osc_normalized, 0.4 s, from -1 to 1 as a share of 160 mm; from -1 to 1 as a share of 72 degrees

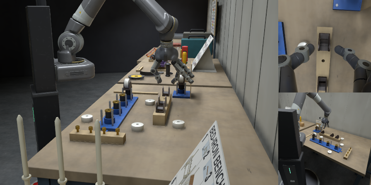R 468 -306 128, 11 18 -98, 83 -55 0, 46, tips 0 -36 176, 30 124 157, 0 33 178, -30 122 159. Base. Camera -207 -1558 443, 37 89 -26, 92 -39 -1

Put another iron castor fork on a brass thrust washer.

[0.001, 0.000, -0.105, 0.000, 0.000, 0.000, 0.40, 0.000, 0.000, 0.000, 0.000, 0.000, 0.000, 0.000, 0.000, 0.000, 0.000, 0.000, 0.000, 0.000, 0.000, 0.000]
